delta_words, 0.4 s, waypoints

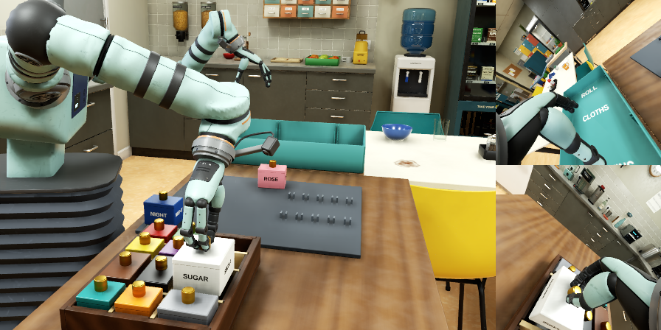R -56 312 669, 3 100 -2, -41 0 -91, 10, tips 11 28 105, 17 51 106, 2 51 105. L 15 197 1542, 0 100 0, -99 0 -12, 81, tips 13 10 103, 18 -89 104, 3 -90 105. Base. Camera 438, 0 28 96, 100 -1 0

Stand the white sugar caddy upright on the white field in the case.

R down 10 close 10t500512496i500493498m501494498 L right 0 B500500500
